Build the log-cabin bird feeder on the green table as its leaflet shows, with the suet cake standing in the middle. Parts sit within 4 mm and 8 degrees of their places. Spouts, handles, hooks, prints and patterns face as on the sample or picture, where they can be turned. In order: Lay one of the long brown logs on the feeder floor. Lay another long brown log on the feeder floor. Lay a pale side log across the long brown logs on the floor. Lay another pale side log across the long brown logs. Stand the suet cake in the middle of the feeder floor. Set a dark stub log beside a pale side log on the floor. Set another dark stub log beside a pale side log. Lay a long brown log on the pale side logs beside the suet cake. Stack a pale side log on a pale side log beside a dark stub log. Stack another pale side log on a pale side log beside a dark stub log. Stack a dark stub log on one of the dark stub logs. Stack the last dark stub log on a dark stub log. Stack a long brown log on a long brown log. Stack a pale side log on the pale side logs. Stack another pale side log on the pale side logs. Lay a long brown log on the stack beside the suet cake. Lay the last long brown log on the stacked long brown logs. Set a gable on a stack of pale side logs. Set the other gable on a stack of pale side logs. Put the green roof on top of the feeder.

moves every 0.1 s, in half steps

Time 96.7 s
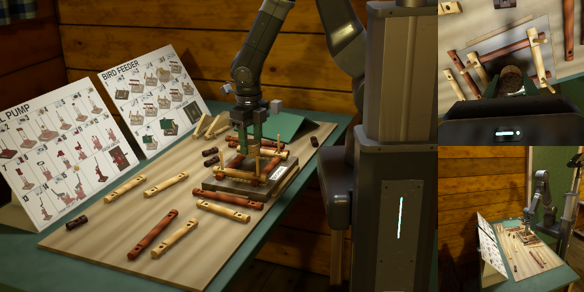C523 R515644582500600501568499574047e542499561

R502516499
R500508500
hold
hold
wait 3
R502500503
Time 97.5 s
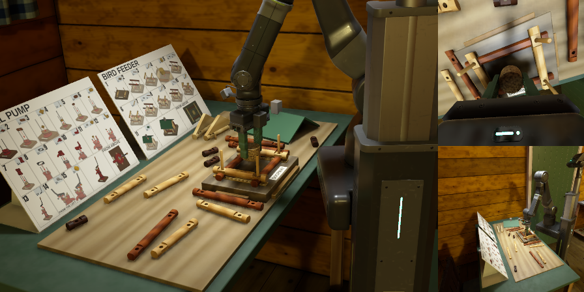C523 R515646582500600500567500574047e540501561

hold
hold
hold
R503508500
R503518500
R500524500
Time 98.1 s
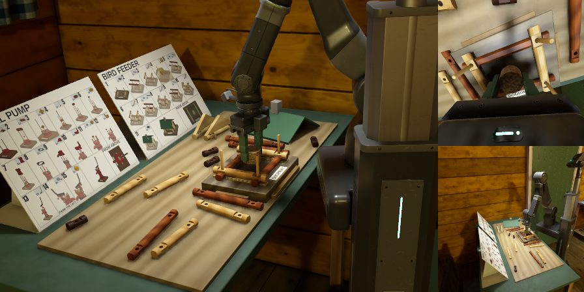C523 R515649582500600500567500574047e537502562

R500526500
R503522500
R503514500
R501508502
R501506502
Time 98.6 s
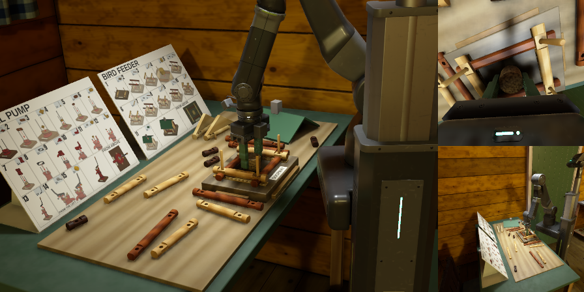C523 R515654583500600500567500574047e531506563

hold
R502500499
hold
hold
R503500500500500500518
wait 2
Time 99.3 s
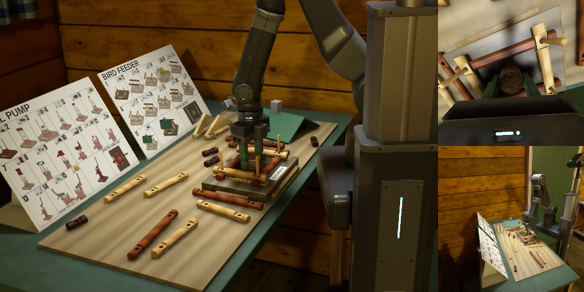C523 R515654582500600500567500574060e530506563

hold
R500496500
R500484500
R500466503
R496440511498502501500
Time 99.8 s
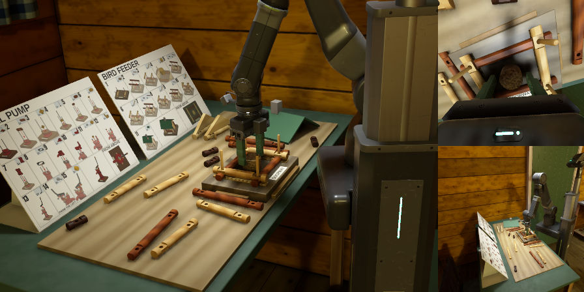C523 R515649583500600500568500574065e534504562

R489422522500504500500
R474424541500506500500
R459436561500506500500
R450460578499506498500
R445482585500506500500
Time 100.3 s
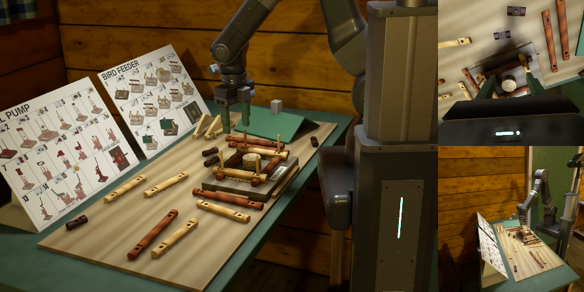C523 R505633598500600499571500570065e548497566

R442502587500508500500
R443518586500508500500
R448534582501508502500
R453546576503506500500
R460556562503506500500
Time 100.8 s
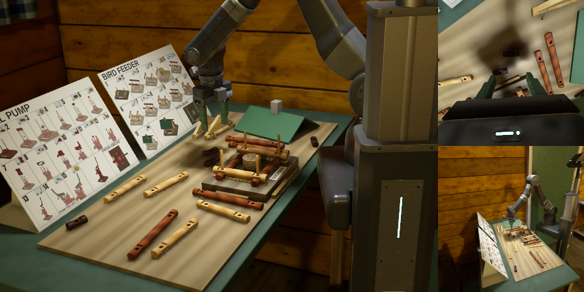C523 R490641621501600500576500565065e533508580

R469558545
R483550527501502502500
R494536512
R498522504
R500512500
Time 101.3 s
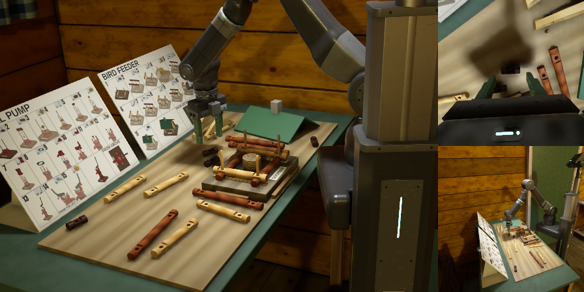C523 R486652626500600500577500564065e524518587

hold
R502500499
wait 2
R502510499500502500500
R502522499
R502532499500502500500
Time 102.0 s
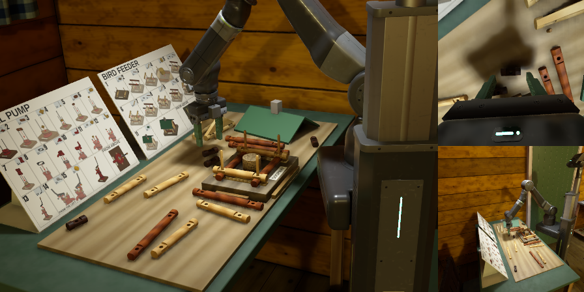C523 R486655626500600500578500563065e522520588

R502536499
R502530499
R502522499
R502514499
R502508499
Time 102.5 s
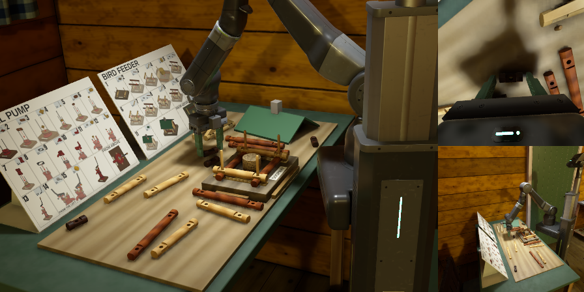C523 R486663626500600500578500562065e518525590

hold
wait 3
R503498500500500500480
hold
hold
hold
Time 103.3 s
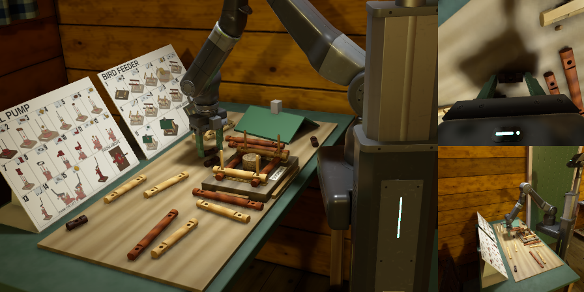C523 R486663626500600500578500563051e518525591

hold
hold
R502496499
R502484499
R503466498
R511440491500498500500
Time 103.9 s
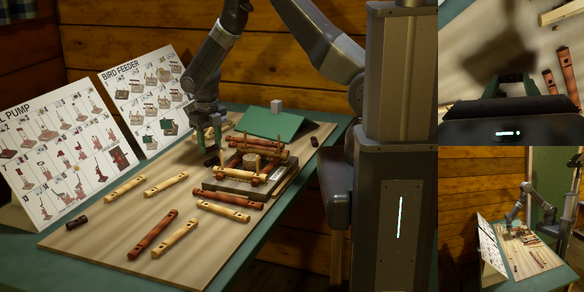C523 R486659626500600500578500562049e520522589

R523418484500494500500
R545416469500488500500
R563428457500482500500
R577440449500478500500
R582450445499478498500
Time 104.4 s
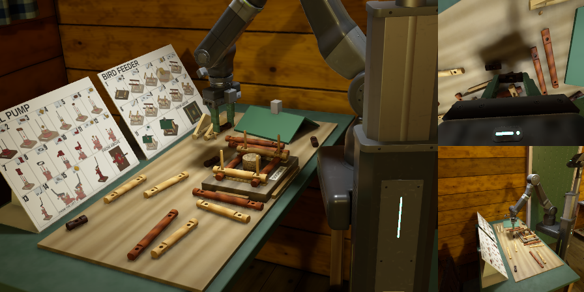C523 R500639617500600501569500572049e538505579

R585460443499478498500
R588468440499478498500
R589474439499478498500
R586480441500478500500
R580490449500482500500
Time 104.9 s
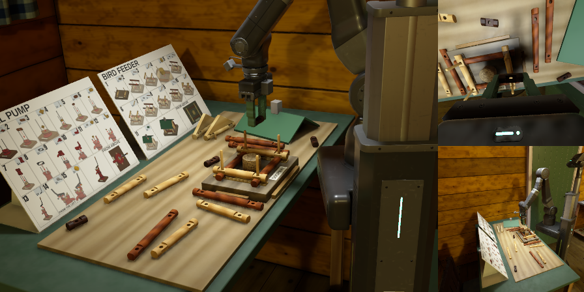C523 R523631601500600500552500585049e558493566

R569502455499486498500
R548510467
R529514482500498500500
R514514492
R506510498
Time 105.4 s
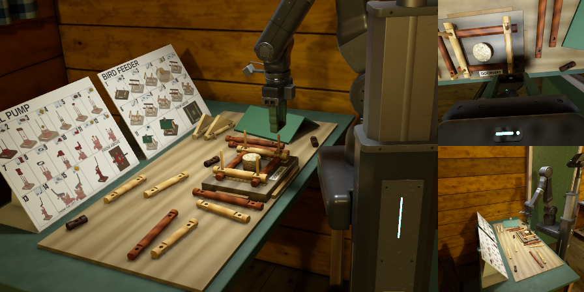C523 R535633593500600500546500589049e563492563

hold
hold
R502500499
hold
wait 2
R501506502
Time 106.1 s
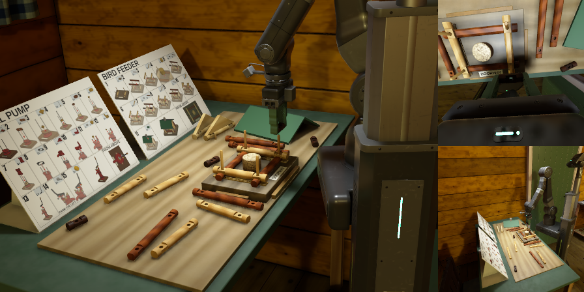C523 R535634593500600500546500589049e563492563

R501514502500498500500
R500520500
R502522499
R503526500
R501534502
